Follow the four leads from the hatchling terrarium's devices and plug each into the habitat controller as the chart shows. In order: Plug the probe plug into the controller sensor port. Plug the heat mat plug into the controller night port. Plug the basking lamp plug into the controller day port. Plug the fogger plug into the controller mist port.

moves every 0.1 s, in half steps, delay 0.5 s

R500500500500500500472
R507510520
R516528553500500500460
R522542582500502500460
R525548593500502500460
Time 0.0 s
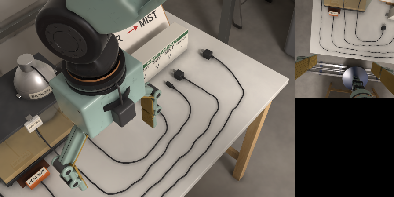C552 R476649333500600500570500571176e562489305

R528548595500500500472
R528550599502500501473
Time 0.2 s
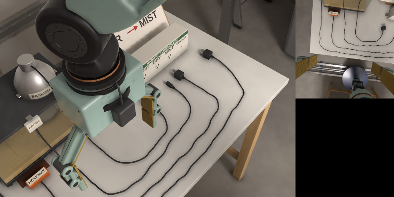C552 R476650334500600500570500571174e562489306

R528550599
R527550597504502500482
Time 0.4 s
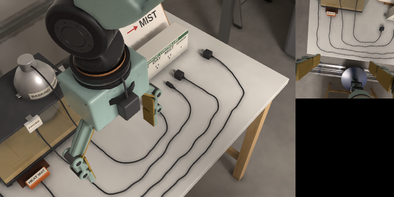C552 R478654343500600500570500571148e560491311

R527550597
R526550598504502500481
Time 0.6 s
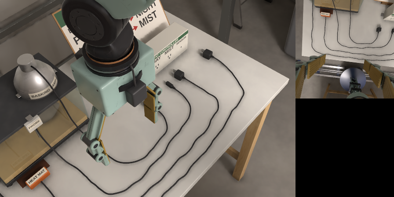C552 R481659352500600499570501571120e558493317

R528550599
R529550598504500500481
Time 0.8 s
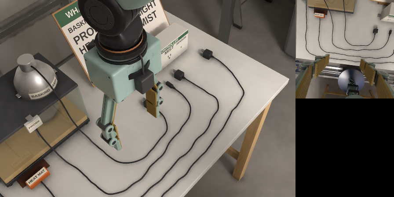C552 R484665363500600498571502571106e556496324

R527550597
R526550598505502499481
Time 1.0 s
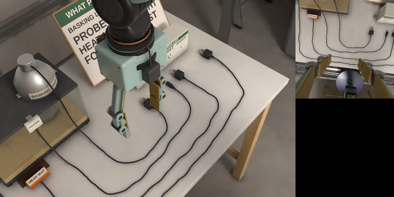C552 R487670373500600498571501570092e555499331

R526550598
R527550597504502500481
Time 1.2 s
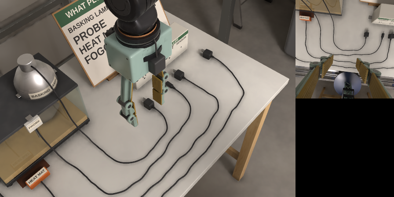C552 R490675383500600498571502570078e553502339

R529550598
R528550599
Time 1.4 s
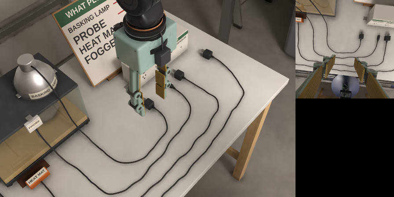C552 R493680393500600498571502570064e552506346

R527550597
R526552596
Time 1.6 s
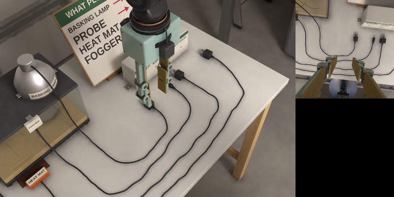C552 R496686404500600498572501570051e551511354

R525558593
R525566588
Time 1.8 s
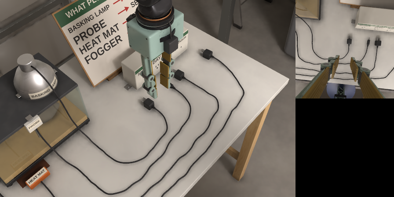C552 R499691414500600498572502569036e551516362

R520572569
R512576546504502500500
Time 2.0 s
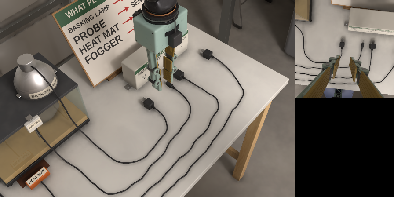C552 R502696424500600498572502569036e552521370

R505556524
R501528510
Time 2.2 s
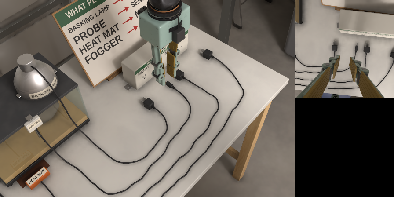C552 R504702434500600498572502569036e552527377

hold
R500498500504500500500
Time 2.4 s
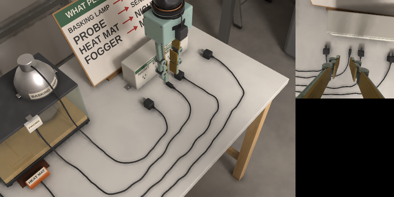C552 R507710442500600497572502569036e552533384

hold
R501500498502500501490
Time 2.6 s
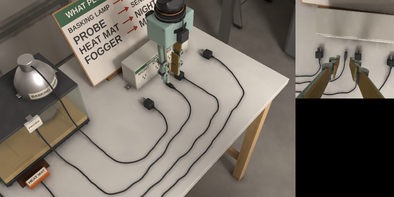C552 R508717445500600497573502569036e550539388

R499518497500498500500
R500542496500496500500
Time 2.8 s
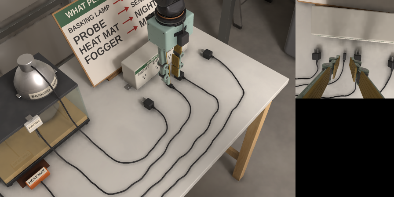C552 R507717445500600499573501569036e550539388

R500556496
R501550498
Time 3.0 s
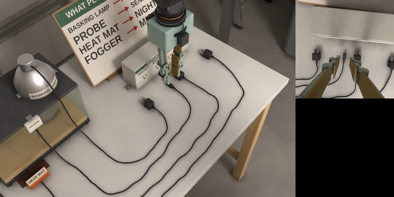C552 R508717445500600500573500569036e550538388

R500530500502498501500
hold
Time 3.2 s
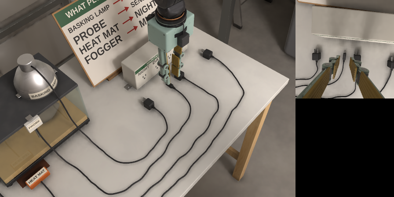C552 R508718445500600500572500569036e550539388

hold
R500500500500500500474
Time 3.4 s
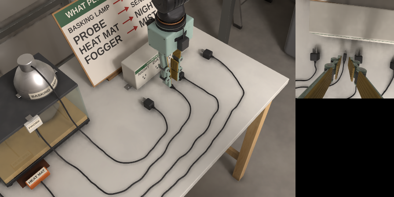C552 R508724444500600499571500570026e548543391

hold
hold
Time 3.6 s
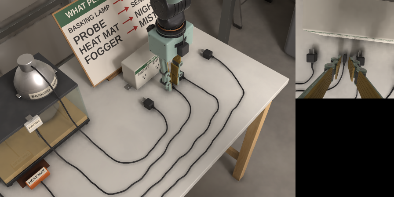C552 R508728444500600500571500570026e547545392

hold
hold
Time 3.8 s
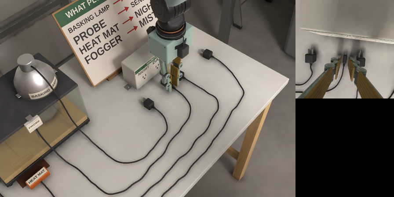C552 R508728444500600500571500571026e547545392

hold
hold
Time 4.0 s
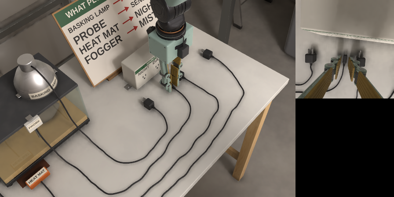C552 R508728444500600500571500571021e547545392

hold
R502470501
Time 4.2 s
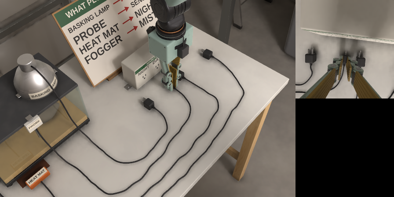C552 R508728444500600500571500571012e547545392

R508444509
R528442535
R546468564
R560490581
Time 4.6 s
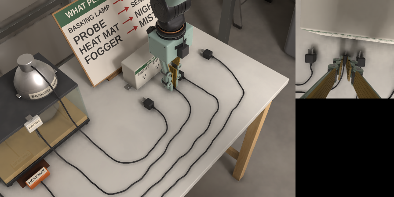C552 R508728444500600500571500571012e547545392

R566498586500498500500
R566502586
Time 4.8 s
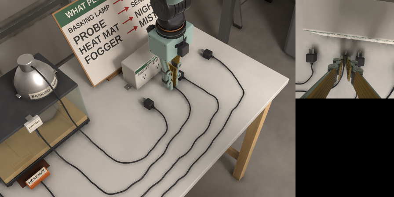C552 R508722445500600500571500571012e549541390

R559502582
R534506573
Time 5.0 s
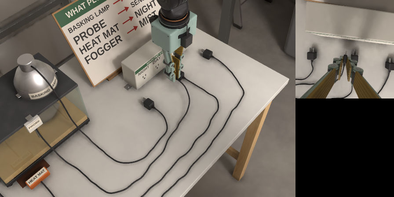C552 R513718451500600500571500571012e553540392

R508514558
R497510533
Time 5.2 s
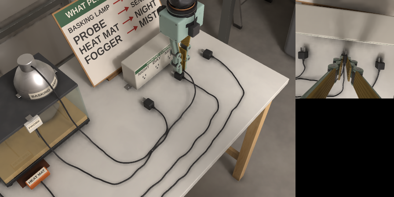C552 R520718460500600499570501571012e559542397

R496504511
hold
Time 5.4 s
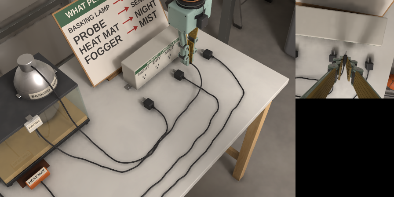C552 R526718469499600499570502571012e563544402

hold
hold
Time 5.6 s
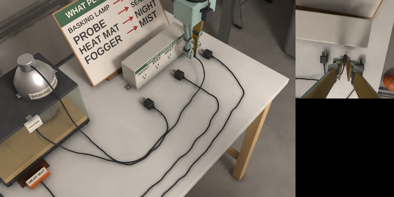C552 R527719475499600498570502571012e565548405

hold
R500500500
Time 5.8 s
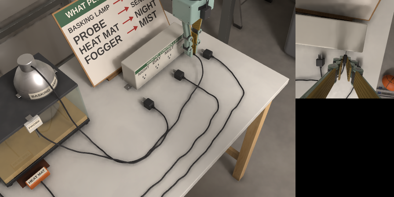C552 R527720477500600499570501571012e564549406

hold
R499500502
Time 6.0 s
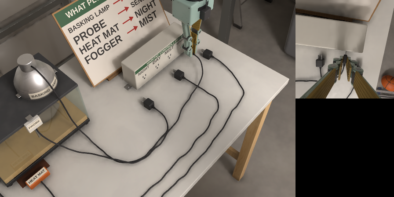C552 R527720477500600500570500571012e564548405

R492500507
R487500511
R486502513
R488502514
R488500514502498501500
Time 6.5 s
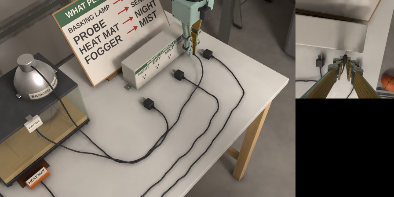C552 R527720477500600500570500571012e564549405

R488500514
R487500515502500504500
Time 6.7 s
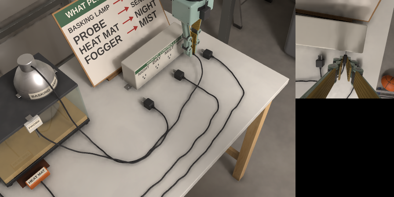C552 R526720477500600500570500571012e563550406

R484500516
R487500515
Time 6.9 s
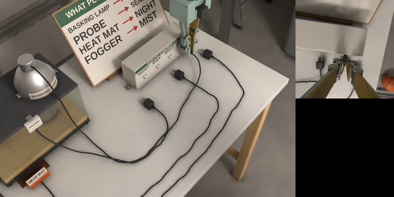C552 R525720478501600500570500571012e563551406

R492500509505500503500
R498500503
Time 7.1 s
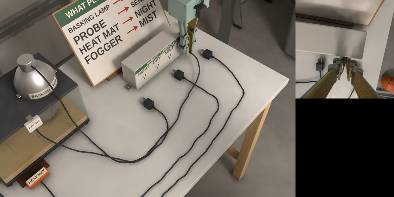C552 R524720479501600499570500572012e562552407

R503500499502500501500
hold
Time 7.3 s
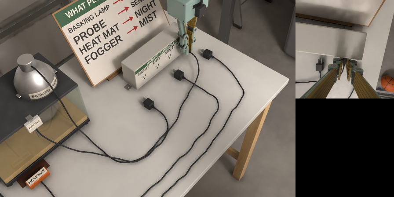C552 R523720480500600499570500572012e562553407

hold
R501500498498500499517
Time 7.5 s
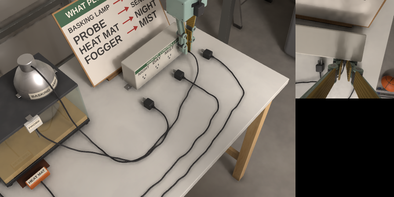C552 R523720480500600499570501572012e562553407

hold
hold
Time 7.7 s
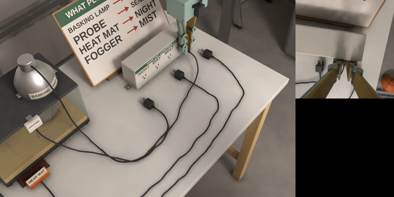C552 R523720480500600500570500572012e562552407

hold
hold
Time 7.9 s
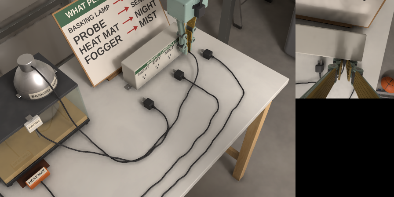C552 R523720480500600500570500572012e562552407

hold
hold
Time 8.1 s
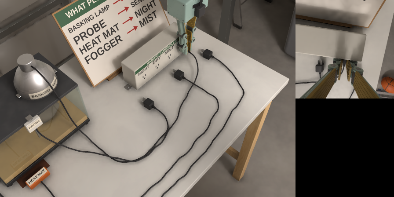C552 R523720480500600499570501572014e562552407

hold
R505474491
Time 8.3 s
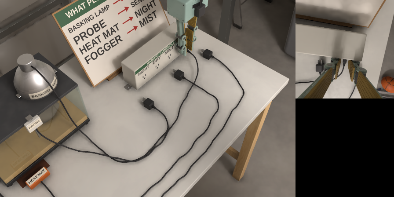C552 R523720480500600499570501572029e562552407

R509450477500500500521
R500448452
R484472428500502500500
R473496415
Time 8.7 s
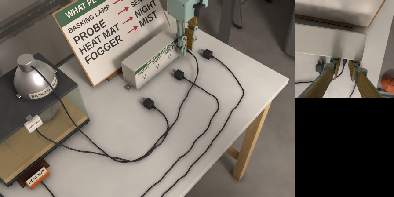C552 R523720480500600499570501572029e562552407

R471504414
R474518429498502499500
